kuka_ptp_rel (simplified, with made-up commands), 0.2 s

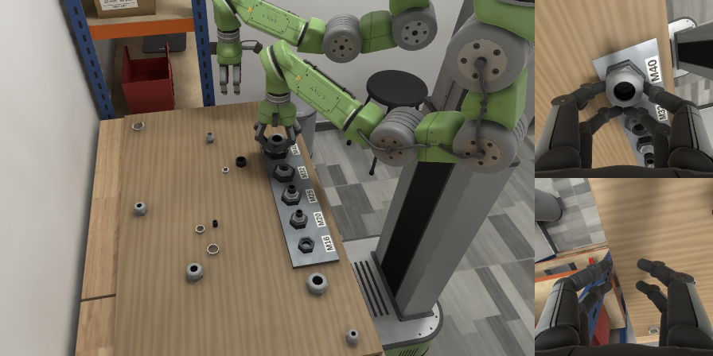R joints 21 -27 86 52 124 142 25, 439 -338 98, 0 -1 -100, 19 98 -1, 37, tips 19 -26 147, 18 27 146, -18 26 146, -18 -26 147. L joints -47 -19 70 58 53 -138 80, 355 -96 62, 0 -1 -100, -94 33 -1, 44, tips 18 30 146, 18 -30 146, -18 -8 140, -18 7 140. Torso joints 771. Base. Camera 547 740 832, -14 -68 -72, -98 19 1

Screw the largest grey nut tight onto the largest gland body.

L: PTP_REL {A1 0.08, A2 3.55, A3 -4.05, A4 1.25, A5 1.38, A6 -2.05, A7 -22.90}
L: GRIP(29.2)
